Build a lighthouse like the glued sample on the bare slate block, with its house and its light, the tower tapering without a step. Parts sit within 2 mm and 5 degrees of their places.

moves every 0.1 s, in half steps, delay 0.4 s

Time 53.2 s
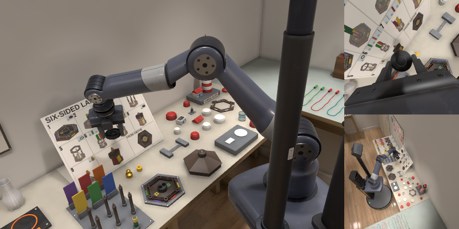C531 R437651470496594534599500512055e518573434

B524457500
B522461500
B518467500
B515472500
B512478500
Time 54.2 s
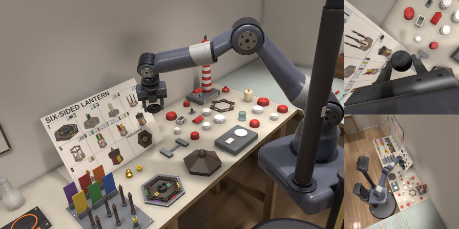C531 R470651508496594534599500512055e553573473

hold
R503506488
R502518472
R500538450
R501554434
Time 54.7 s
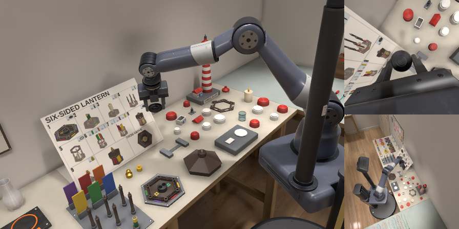C531 R471651509496594534599500512055e555573475

R502562426
R502560428
R502564428
R502566430
R501564436500498500500
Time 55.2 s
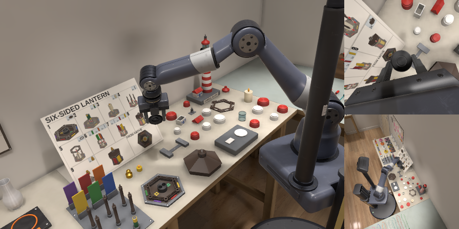C531 R471661497496594534599500512055e553574471

R500562446
R501550464
R503532486
R502516496
hold
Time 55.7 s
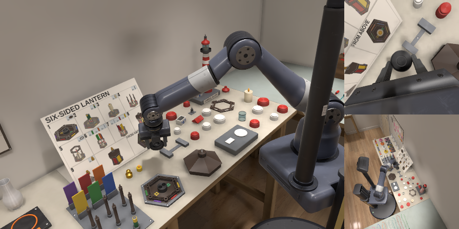C531 R471678478496594534599500513055e548580462

hold
hold
R502514502
R502528502
R502532500
R502526500
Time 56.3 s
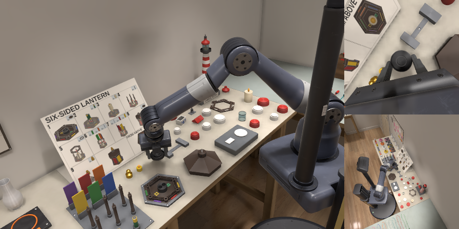C531 R471685475495594534599500513055e545583460

R502518500
R502512500
hold
hold
R502498500
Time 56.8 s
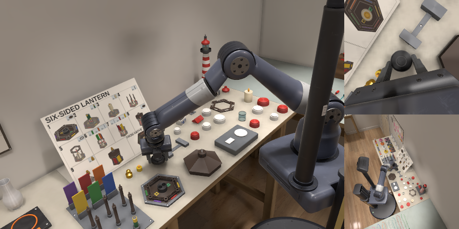C531 R471691475496594534599500513055e543586460

hold
hold
hold
R502498500500500500513
hold
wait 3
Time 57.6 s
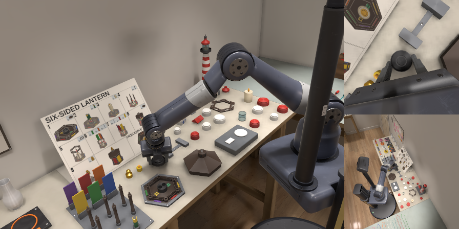C531 R471693475496594534599500513055e542587460

hold
R502482500
R498464498498502500500
R483450493488508499500
R465450487478514498500
R451462482472516500500
R446478478470518500500
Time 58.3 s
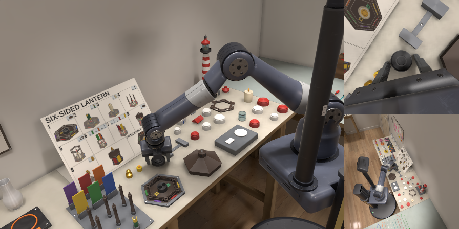C531 R471692475496594534599500513068e543587460

R444494477470518500500
R446504478474516500500
R463516487482510501500
R485522493490506501500
R496514498
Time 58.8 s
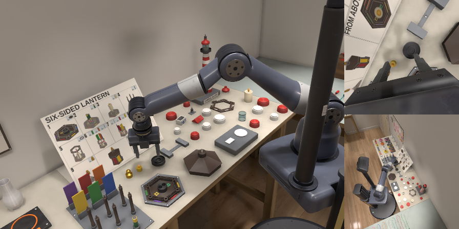C531 R461681471499599515600500501068e540591463

hold
hold
hold
R504510498500500502472
R504524498
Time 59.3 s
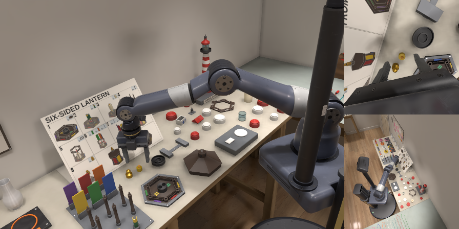C531 R452685468501600500600499492068e534602466

R504530498
R502530498
R502522500
R502514500
hold
hold
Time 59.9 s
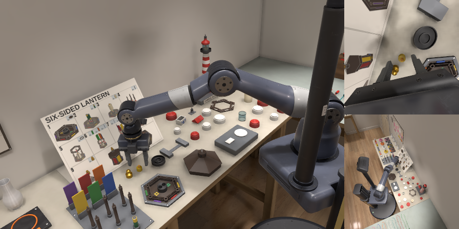C531 R452689468500600500600500492049e533603466

hold
hold
R502498500500500500475
hold
hold
hold
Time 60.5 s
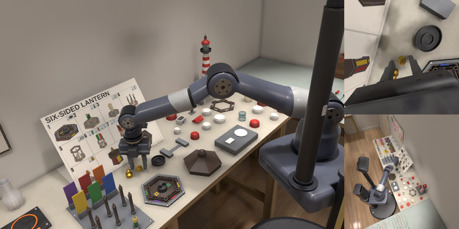C531 R452693468500600500600501492040e533605466

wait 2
R502496500500500500492
R502480500
R506460502500496500500
R521446508500484500500
R541446515500472500500
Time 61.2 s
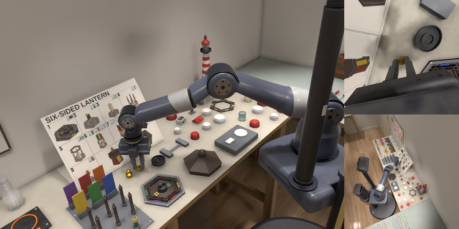C531 R452693468500600500600500492021e533605466

R553454520500466500500
R558468525500464500500
R558484525500466500500
R556494523500470498500
R539508515500478498500
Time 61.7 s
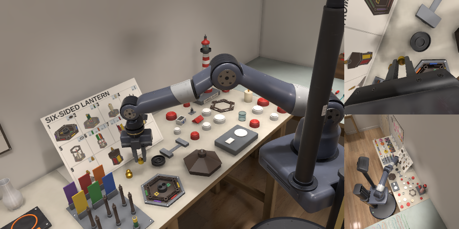C531 R456683469499600500600501503020e537596467

R519520508500488500500
R508516503
hold
hold
R502512500
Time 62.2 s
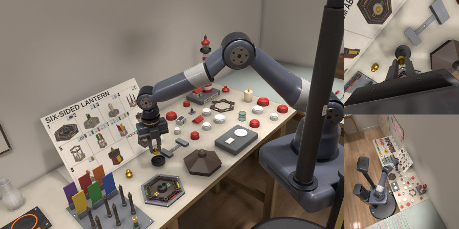C531 R470679475500600500595500532020e546582470

R502524500
R502526500
R502522500
R502516500
R502512500
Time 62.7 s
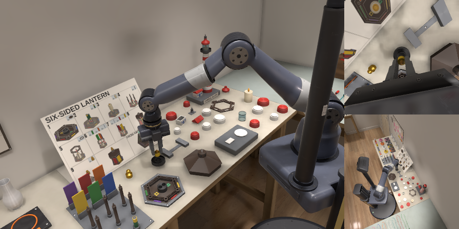C531 R471683475500600500594500533020e545583470

R502508500
R502506500
R502502500
R502500500
hold
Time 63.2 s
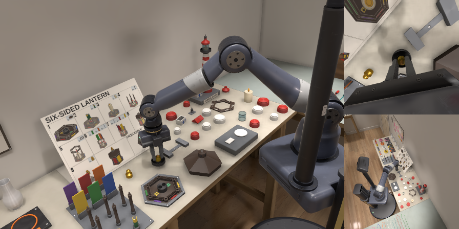C531 R471689476500600500594500533020e543585470

hold
R502500500500500500510
hold
hold
hold
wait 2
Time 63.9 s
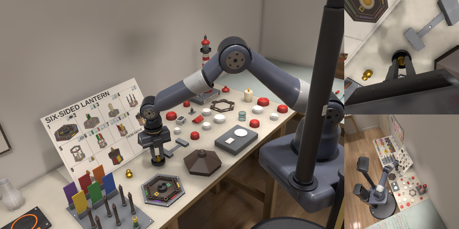C531 R471690476500600500594500533024e543586470

R502482500
R504464504
R512458527500494500500
R522464554498488500500
R528474578498484500500
R533482593500480500500
R534488597500476500500
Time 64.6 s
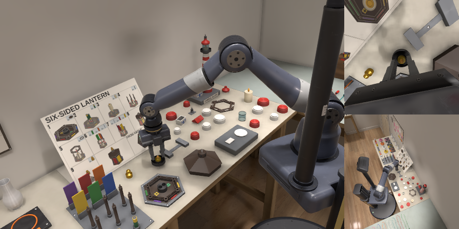C531 R471686476500600500594500533030e544584470

R536492597500474500500
R536496597500474500500
R534498599502474500500
R534498597502474500500
R536500599500474500500
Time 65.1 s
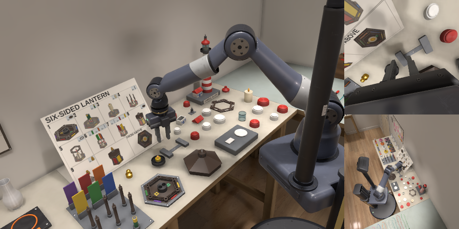C531 R478680497500600499587500548030e550579480

R536502597500476500500
R534504597500476500500
R533508591500478500500
R531514585502480500500
R522518556502488500500
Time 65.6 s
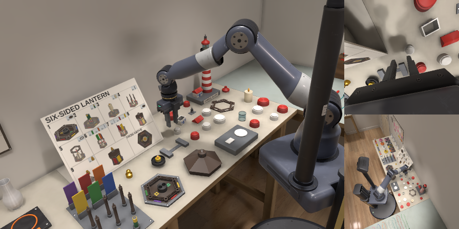C531 R487680523500600500573500568030e555578493

R512520529500494500500
R505514510
R504504502
hold
hold
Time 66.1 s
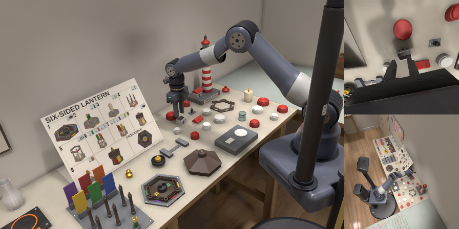C531 R495683546500600500559500581030e557583505

hold
hold
hold
R502496496
hold
R502498498
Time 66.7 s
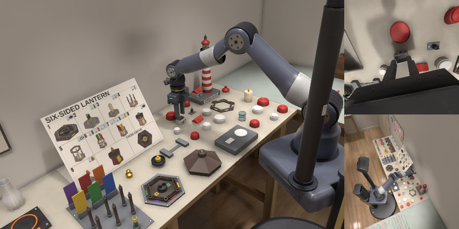C531 R495685548500600499559500581030e557584506

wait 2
R504510500500500500532
R504524500
R504530500
R502530500
R502522498
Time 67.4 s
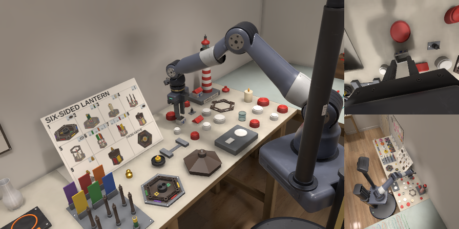C531 R495685547500600499559500581030e557584506

R502512498
R502504498
hold
hold
R504498500502500502476
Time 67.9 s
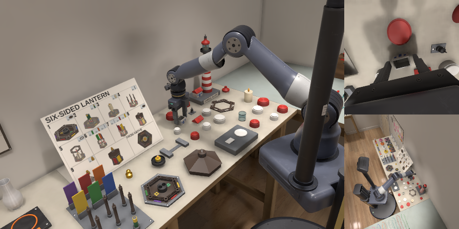C531 R496692548500600499559500581062e555588508

hold
R502498498500500500500
hold
hold
R502498500
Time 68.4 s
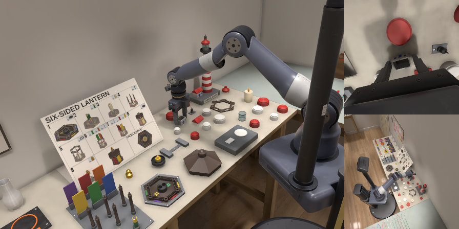C531 R496693548500600500559500581055e555588508

R502494500500500500493
R502480498
R506462494500500500504
R520442480500502500500
R537434463500504500500
R553442444500506500500
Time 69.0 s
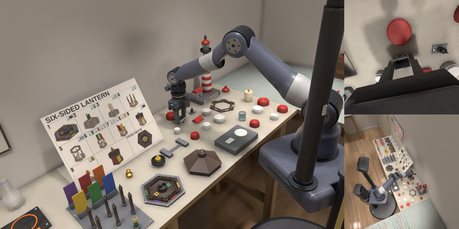C531 R496693548500600500559500581043e555588508

R562460433500508500500
R568472425500508500500
R568478425500508500500
R570484425498508500500
R570488425498508498500
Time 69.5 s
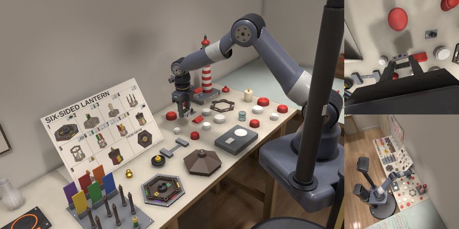C531 R502679540500600500561500579043e563575501

R572492424500508498500
R570494425500508500500
R570496423498508500500
R568498427498508500500
R568504427500508500500
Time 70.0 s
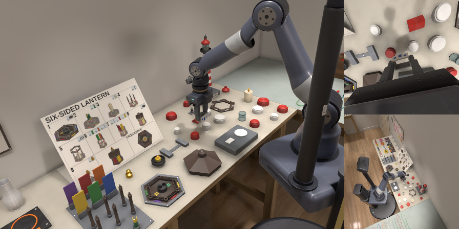C531 R521674520500600500567500574043e577560488

R564508433500506500500
R542514457
R522518480
R507514493
hold
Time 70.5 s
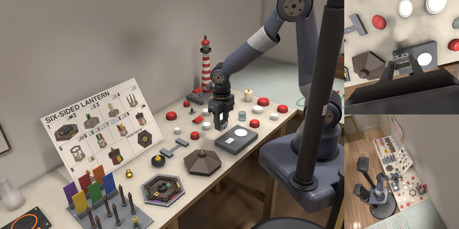C531 R539674500499600500572500569043e591551477

R502500500500502500500
hold
R502498502500500500500
R502500502
R502512500
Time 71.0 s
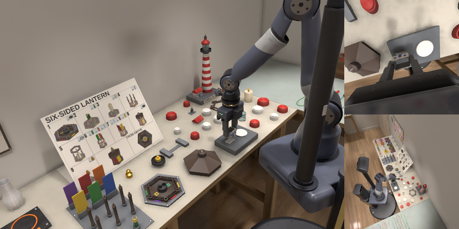C531 R544677493500600500573500568043e592551475

R504524498
R502526500
R502524500
R502518500
R502512500
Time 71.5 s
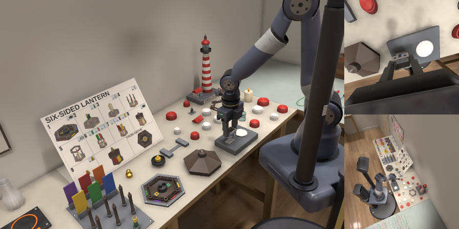C531 R545678494500600500573500568043e591551475

R502510500
R502508500
hold
hold
hold
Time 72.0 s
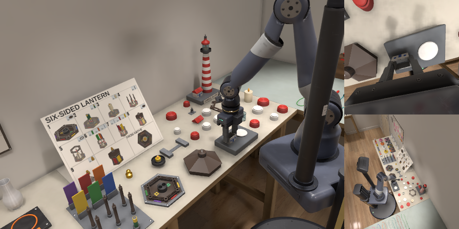C531 R545684493500600500573500568043e586553477

hold
hold
R502500502
hold
hold
R502500500500500500523
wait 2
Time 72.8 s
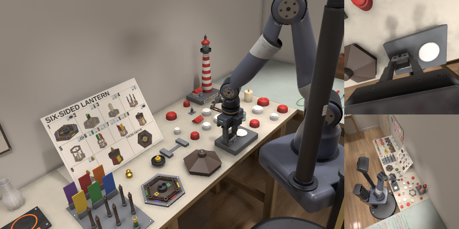C531 R545685494500600500573500568043e585554478

hold
hold
hold
R502482500
R500466504
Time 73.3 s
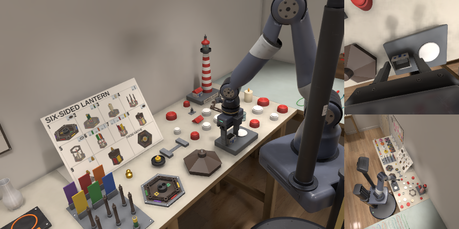C531 R545686494500600500573500568066e585554478

R490462523500500500503
R478468546500498500500
R466478570500496500500
R457488583500496500500
R453498591500494500500
R455502589500494500500
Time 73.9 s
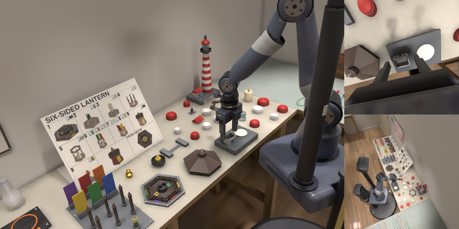C531 R543679497500600500573500568069e589552477

R455506591502494500500
R455508591502494500500
R455508587500494500500
R455510587500496502500
R457516583502496502500
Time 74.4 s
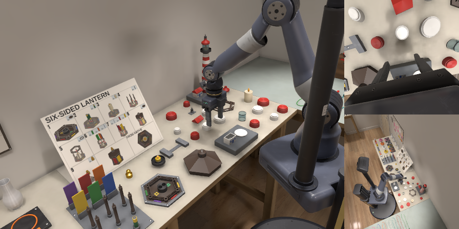C531 R531678520500600499570500572069e582557487

R462522573502496500500
R476524550
R490522523
R498512506502498502500
R500504500
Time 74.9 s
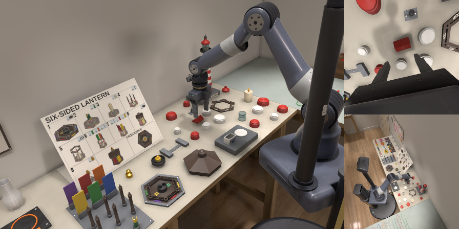C531 R519681543500600500566500575069e572568501

hold
hold
R504512500
R504526500
R502534500
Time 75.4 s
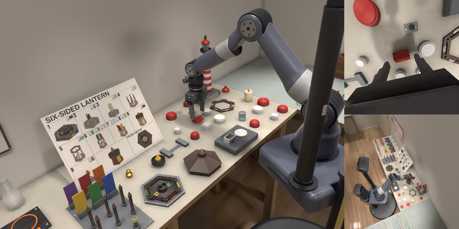C531 R516686548500600500565500576069e567574506

R502532498
R502524498
R502514498
R502506500
hold
hold
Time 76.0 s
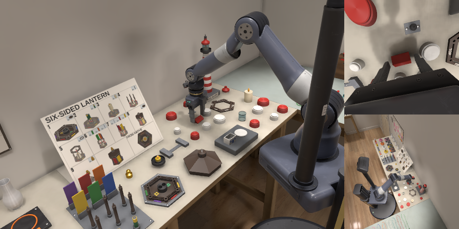C531 R516692548500600500565500576069e565577508

hold
R502498498500500500475
hold
hold
hold
hold
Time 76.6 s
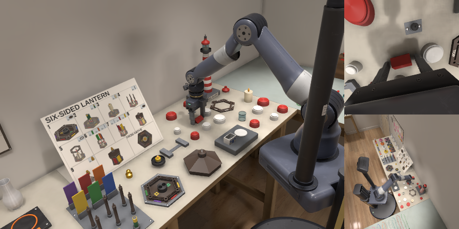C531 R516694548500600500565500576069e564578509

hold
R502488500500500500493
R504472498500500500504
R509452487500502502500
R521436464
R533434442500504500500
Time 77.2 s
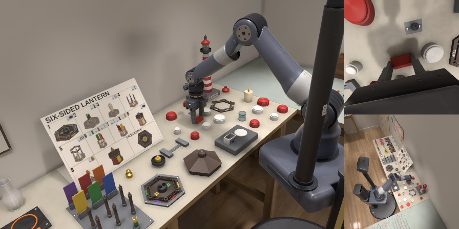C531 R516694548500600500565500576049e564578508

R542446425500504498500
R545462417498506498500
R547470413498506500500
R549474410500506500500
R549478414500506500500
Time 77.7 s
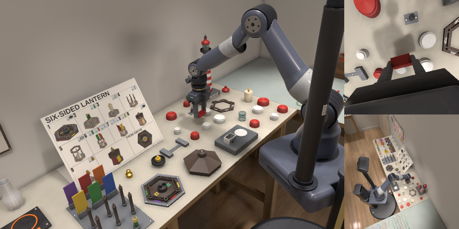C531 R520682541499600500567500575049e571568501

R549482414
R549484410498504500500
R547488413498506500500
R545494417
R537504433500504500500
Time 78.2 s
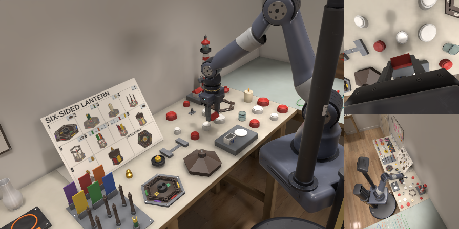C531 R532674518500600501571500571049e584556486

R521514462
R509516485
hold
hold
hold
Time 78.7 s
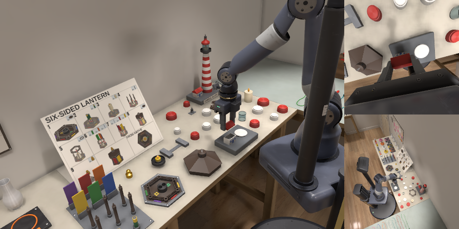C531 R543672496499600501573500568049e596550474

hold
R502512500
R504524500
R502528502
R502522502
R502518500
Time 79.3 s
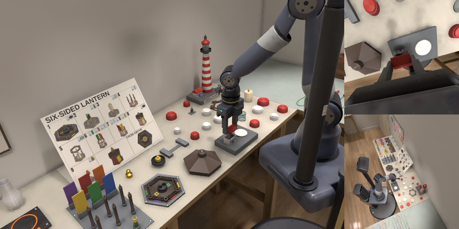C531 R544674494499600500574500568049e595550474

R502514500
R502510500
R502506500
R502502500
hold
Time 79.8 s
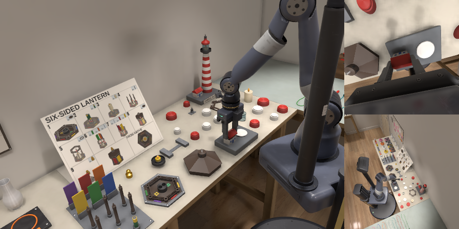C531 R545680494499600500574500568049e590552476

R502500500
hold
R502500500500500500523
hold
hold
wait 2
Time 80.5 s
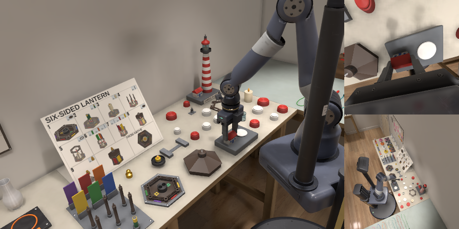C531 R545682494499600500574500568049e588552477

hold
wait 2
R502482500500500500505
R504462502
R513440517
R523428534
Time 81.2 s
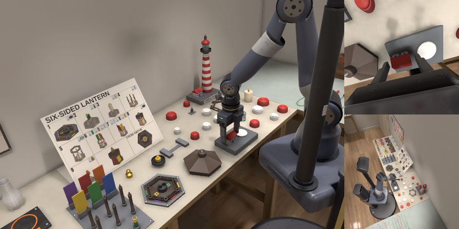C531 R545682494500600500574500568072e588552477

R538438555
R550462572
R556484579500498500500
R558494583
R557504585
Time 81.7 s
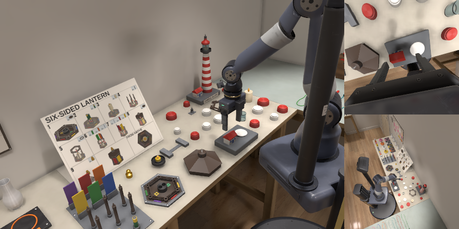C531 R548668499499600500573500568077e599549473

R557510585
R558516583
R557518585
R557520585
R558522583
